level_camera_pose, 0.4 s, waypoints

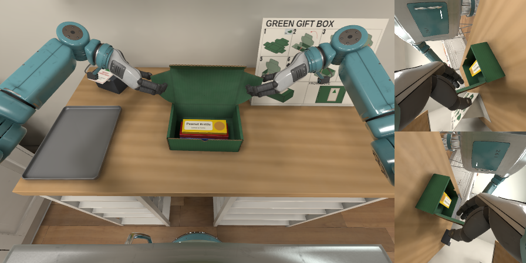R 178 344 421, -65 58 50, -61 1 -79, 40, tips 15 19 124, 21 75 126, 4 74 125. L -122 345 431, 68 57 46, -56 0 83, 40, tips 15 -20 124, 21 -75 125, 4 -75 125. Base. Head 0 54. Camera 511, 0 81 58, 100 0 0
R544586355435558550439501421040t500500500i500500500m500500500 L469586358568557546444500583040t500500500i500500500m500500500 B500500500 E500500

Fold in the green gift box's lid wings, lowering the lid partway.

R544586355435558550439500421027t500506500i500492500m500494500 L469586358568557546444500583029t500493500i500505500m500505500
